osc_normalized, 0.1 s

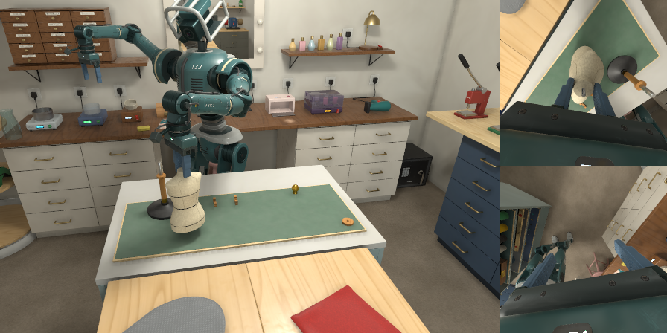R 343 -439 347, 0 0 -100, 0 -100 0, 110. L 572 471 247, 0 0 -100, -18 -98 0, 36. Base. Camera 1153 1212 730, -69 -57 -45, -64 77 0

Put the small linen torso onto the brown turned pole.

[0.000, 0.000, 0.000, 0.000, 0.000, 0.000, -1.00, -0.003, -0.073, 0.126, 0.001, 0.001, 0.220, 1.00, 0.000, 0.000, 0.000]
